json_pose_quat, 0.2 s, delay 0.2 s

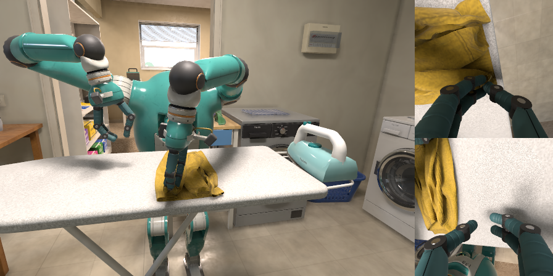R 428 -196 986, 1 23 -97, -6 -97 -23, 20, tips 0 -19 145, 12 18 146, -12 18 146. L 621 -62 919, -3 -15 -99, 96 -29 1, 0, tips 0 7 146, 12 -5 147, -12 -2 147. Camera 1114 -94 1165, -94 22 -28, 22 98 2
{"right": {"position": [0.428, -0.196, 0.986], "rotation": [0.117, -0.993, 0.029, 0.000], "gripper": 0.020, "thumb": [0.000, -0.019, 0.145], "index": [0.012, 0.018, 0.146], "middle": [-0.012, 0.018, 0.146]}, "left": {"position": [0.621, -0.062, 0.919], "rotation": [0.050, 0.801, 0.593, -0.057], "gripper": 0.000, "thumb": [0.000, 0.007, 0.146], "index": [0.012, -0.005, 0.147], "middle": [-0.012, -0.002, 0.147]}}

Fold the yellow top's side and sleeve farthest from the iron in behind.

{"right": {"thumb": [0.000, -0.020, 0.145], "middle": [-0.012, 0.019, 0.147]}, "left": {"position": [0.614, -0.054, 0.936], "rotation": [0.051, 0.800, 0.593, -0.073], "thumb": [0.000, -0.021, 0.128], "index": [0.012, 0.018, 0.135], "middle": [-0.012, 0.021, 0.134]}}
